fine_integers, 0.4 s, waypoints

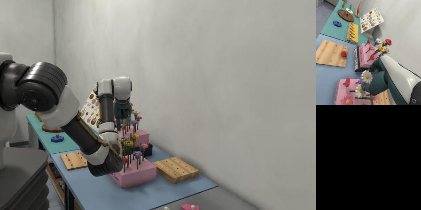R 513 -314 227, 0 0 -100, 100 7 0, 20, tips 15 22 124, 15 70 125, 6 44 65, -10 42 58, -22 41 52. Base. Camera -632 -452 587, 98 -3 -22, -2 -100 5
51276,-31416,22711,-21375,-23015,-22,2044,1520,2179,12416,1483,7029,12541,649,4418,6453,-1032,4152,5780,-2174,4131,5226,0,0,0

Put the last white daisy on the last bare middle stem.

47349,-39973,23682,-23578,-20731,-12,551,1591,3023,12256,1592,6137,12367,650,4427,6454,-1049,4170,5770,-2116,4049,5276,-2,-4,0
